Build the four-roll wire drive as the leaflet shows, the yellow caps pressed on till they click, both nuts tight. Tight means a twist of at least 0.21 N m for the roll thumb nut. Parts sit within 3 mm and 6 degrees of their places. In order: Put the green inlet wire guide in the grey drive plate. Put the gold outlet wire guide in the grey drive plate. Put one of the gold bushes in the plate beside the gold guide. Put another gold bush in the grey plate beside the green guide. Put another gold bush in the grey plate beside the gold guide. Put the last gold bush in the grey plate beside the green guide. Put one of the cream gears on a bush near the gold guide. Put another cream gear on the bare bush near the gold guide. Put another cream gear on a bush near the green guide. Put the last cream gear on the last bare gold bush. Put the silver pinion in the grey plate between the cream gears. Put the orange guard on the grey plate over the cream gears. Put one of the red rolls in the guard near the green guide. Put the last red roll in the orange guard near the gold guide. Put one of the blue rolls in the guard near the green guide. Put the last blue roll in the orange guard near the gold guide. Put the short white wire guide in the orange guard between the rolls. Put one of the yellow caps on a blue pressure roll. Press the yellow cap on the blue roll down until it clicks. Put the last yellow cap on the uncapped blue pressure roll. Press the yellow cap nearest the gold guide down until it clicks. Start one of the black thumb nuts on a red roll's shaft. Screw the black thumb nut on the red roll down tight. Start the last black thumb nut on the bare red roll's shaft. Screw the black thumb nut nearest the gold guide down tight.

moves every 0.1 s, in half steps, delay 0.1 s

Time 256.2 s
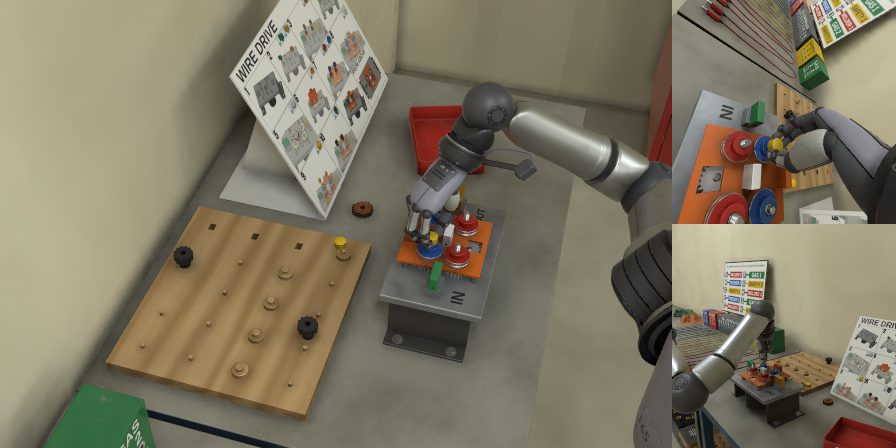C545 R535733480501600503421502439011t513528604i520552605m505551605r492536547e615725493

R499506497t501510497i499494498m500497499
Rt500503499i499498499m500499499
Rt500499500i500501500m500501500
Rt500498500i500502500m500502500
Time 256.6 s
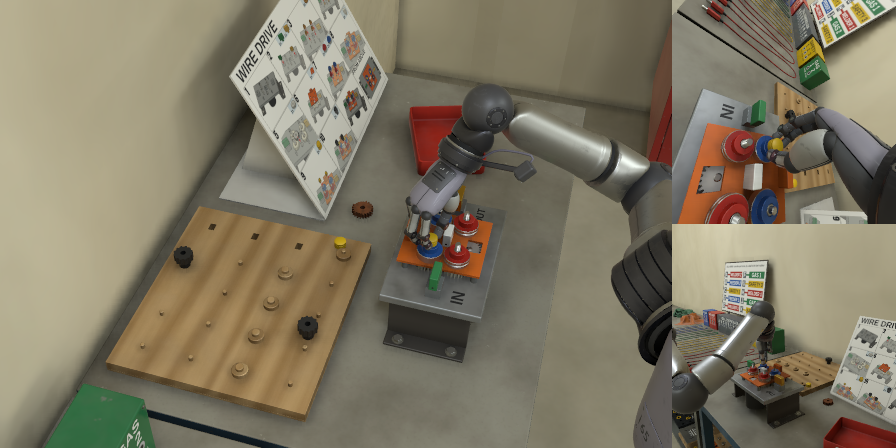C545 R535734480501600503421502439012t513528604i520552605m505552605r492536547e615725493

Rt500497500i500503500m500503500
hold
hold
Rt500499500r500499503
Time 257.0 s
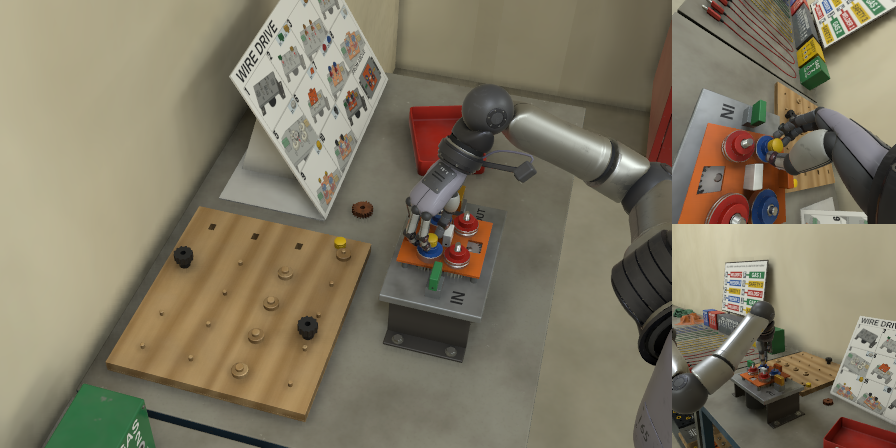C545 R535734480501600503421502439018t513525604i520555605m505555605r492536547e615725493

Rt500499500r500498505
Rm500501500r500498506
Rt500499500r500499505
Rr500499504
